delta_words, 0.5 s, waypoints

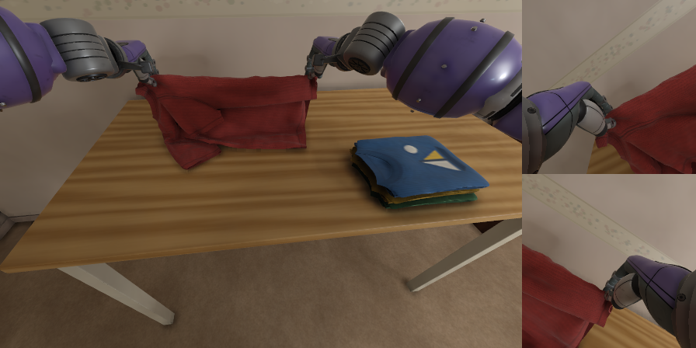R 134 199 573, -14 85 50, -9 -52 85, 0, tips 15 49 121, 21 57 126, 4 54 124, -13 50 122. L -278 198 534, -6 86 51, 9 52 -85, 0, tips 17 -44 122, 23 -60 126, 5 -58 126, -13 -52 122. Base. Head -6 45. Camera 377, 0 71 71, 100 0 0

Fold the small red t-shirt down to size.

R left 5 down 19 near 18 tipaway 1 ccw 1 tipleft 1t506530481i499474488m501491495r500501500 L left 4 down 19 near 13 tipaway 1 open 1t503467480i496526488m500514493r500501500 B500500500
